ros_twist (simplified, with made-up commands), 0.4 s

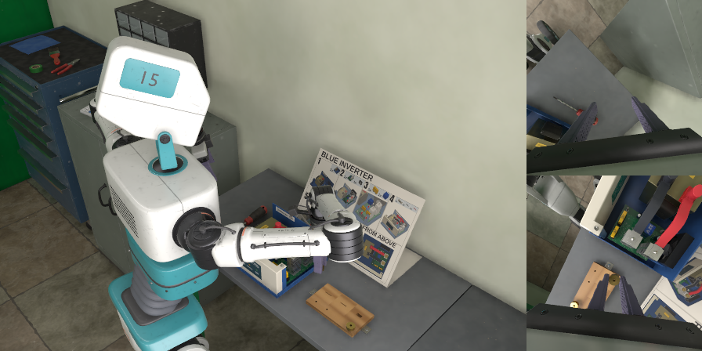R 422 -195 106, 0 0 -100, 85 52 0, 25. L 358 354 178, 32 12 -94, 39 89 24, 80. Base. Camera -339 -1123 1285, 43 69 -58, 84 -55 -4

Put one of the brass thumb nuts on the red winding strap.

right_twist: {linear: {x: 0.039, y: 0.158, z: 0.068}, angular: {x: -0.01, y: 0.00, z: 1.35}}
right_gripper: {position: 0.000}
left_twist: {linear: {x: 0.000, y: 0.000, z: 0.000}, angular: {x: 0.00, y: 0.00, z: 0.00}}
left_gripper: {position: 0.080}
cmd_vel: {linear: {x: 0.000, y: 0.000}, angular: {z: 0.000}}
